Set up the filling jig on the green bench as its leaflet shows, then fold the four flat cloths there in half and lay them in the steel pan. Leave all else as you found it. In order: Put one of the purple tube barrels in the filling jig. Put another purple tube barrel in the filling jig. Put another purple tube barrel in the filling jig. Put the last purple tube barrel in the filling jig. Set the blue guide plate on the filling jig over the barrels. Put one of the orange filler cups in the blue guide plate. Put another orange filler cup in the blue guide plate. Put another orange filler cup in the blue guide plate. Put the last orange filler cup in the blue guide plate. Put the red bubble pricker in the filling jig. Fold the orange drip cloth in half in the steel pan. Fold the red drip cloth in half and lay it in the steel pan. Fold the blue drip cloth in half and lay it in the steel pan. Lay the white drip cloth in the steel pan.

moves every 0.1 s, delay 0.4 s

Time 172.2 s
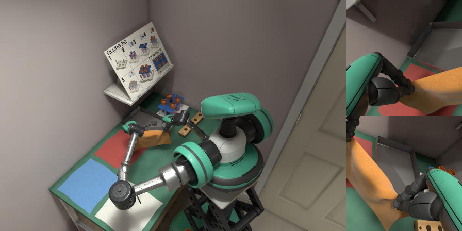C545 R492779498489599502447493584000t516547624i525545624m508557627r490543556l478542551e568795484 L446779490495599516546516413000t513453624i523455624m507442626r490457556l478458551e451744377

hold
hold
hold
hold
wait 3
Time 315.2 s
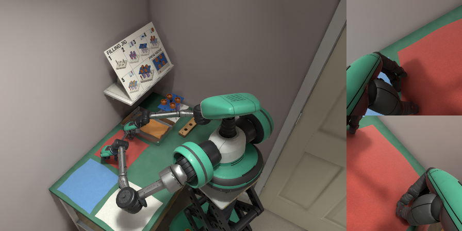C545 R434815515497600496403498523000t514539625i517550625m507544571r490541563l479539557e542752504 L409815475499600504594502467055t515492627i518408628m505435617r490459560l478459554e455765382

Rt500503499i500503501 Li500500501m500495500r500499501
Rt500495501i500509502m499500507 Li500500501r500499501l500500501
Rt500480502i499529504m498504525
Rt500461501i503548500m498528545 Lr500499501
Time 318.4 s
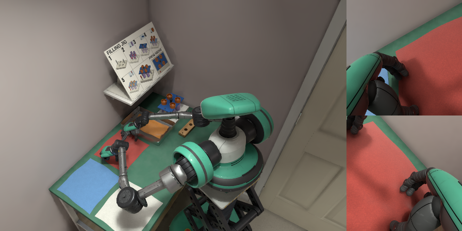C545 R434817515498600496403499523055t515512624i523582625m506582626r490540566l478539560e540752499 L409817475499600504594502467055t515488624i523418625m506418625r490460566l478461560e456766382

L500503499
L500502499
hold
hold
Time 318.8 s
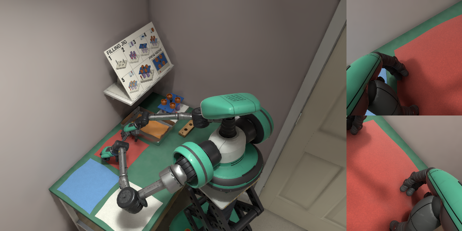C545 R434819515498600496403499523055t515512624i523582625m506582626r490540566l478539560e540752498 L409819475499600504594502467055t515488624i523418625m506418625r490460566l478461560e456766383

R500501500500500500500t500506500i500495500m500495500 Lt500494500i500505500m500505500
hold
Ri500495500m500495500 Li500505500
Rt500505500i500495500m500495500 L500502500i500505500m500505500
Ri500495500m500495500 Lt500495500i500505500
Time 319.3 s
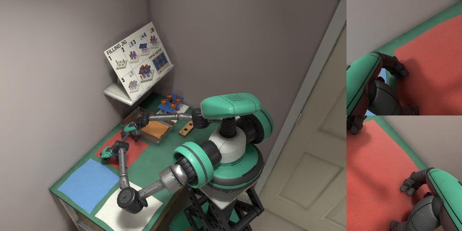C545 R434819515498600497403499523055t515512624i523582625m506582625r490540566l478539560e539752497 L409819475499600504594502467055t515488624i523418625m506418625r490460566l478461560e456766383

Rt500504500i500495500m500495500 Li500505500m500505500
Rt500504500i500495500m500494500 Li500505500m500505500
Rt500504500i500495500 Lt500495500i500505500m500505500
R501502500t500504500i500495500m500494499 Lt500494500i500505500m500505500
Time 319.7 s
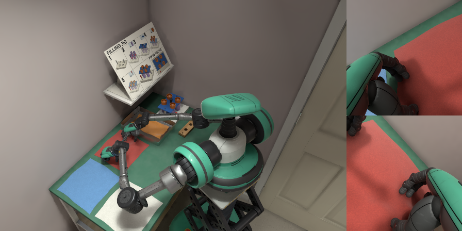C545 R434819515498600497403499523045t515517624i523575625m506578626r490540566l478539560e539752497 L409819475499600504594502467047t515486624i523425625m506422625r490460566l478461560e456766383

Rt500504500i500495500m500494499 Li500505500m500505500
Rt500505500i500495500m500499499 Lt500494500i500505500m500505500
Ri500495500 Lt500493500i500505500m500505500
Rt500505500i500495500 Li500505500m500506500
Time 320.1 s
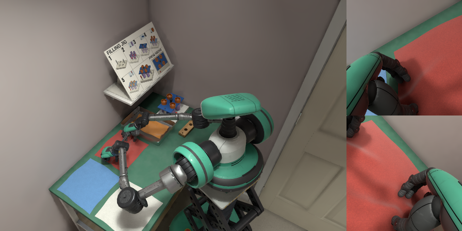C545 R434819515497600497403498523037t515520624i523568625m506575626r490540566l478539560e539752497 L409819475499600504594502467042t515485625i523432625m506425625r490460566l478461560e456766383

Rt500506500i500495500 Lt500493500i500505500m500506500
Rt500506500i500495500 Lt500492499i500505500m500506499
Rt500502500i500495500 Lt500492499i500505500m500507499
Rt500502499i500494500 Lt500493499i500505500
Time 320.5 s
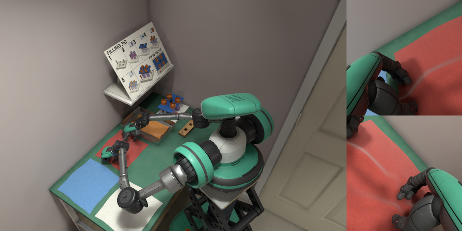C545 R434819515498600496403499523030t515523625i523562625m506574625r490540566l478539560e540753497 L410818475499600504594502467033t515482625i523438625m506429626r490460566l478461560e456766383

Ri500494500 Li500506500m500505500
Ri500494499 Lt500498500i500506500m500505500
Ri500494499 Li500506499m500505500
Rt500507499i500497499m500498500 Li500506499m500506500
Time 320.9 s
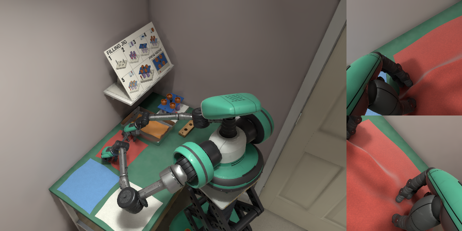C545 R434819515498600496403499523027t515523625i523556626m506574625r490540566l478539560e540752497 L410819475499600504594502467022t515476625i523444626m506435625r490460566l478461560e456766383

Rt501519495i498494497m500493498r500501498l501500498 Lm500503500
Rt502530491i497490495m500488497r500500497l501500497 Lt501486497i498505498m499506497r500500499l501500499
Rt503528490i497489495m500487496 Lt502474493i496509496m499511495r500500497l501500497
Ri497490496r500500497l501500497 Lt503468488i496511495m499515493
